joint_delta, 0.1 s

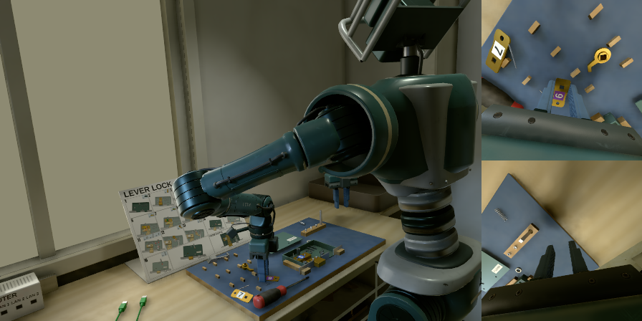R joints 72 61 -94 109 -105 75 -99, 406 -280 111, -1 0 -100, -50 -87 1, 26. L joints 62 47 -100 111 -121 70 106, 351 181 31, 0 0 -100, 56 -83 0, 26. Torso joints 486. Base. Camera -350 806 550, 76 -62 -19, -64 -77 -7

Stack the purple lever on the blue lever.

L524508513532523529483492 B500500500
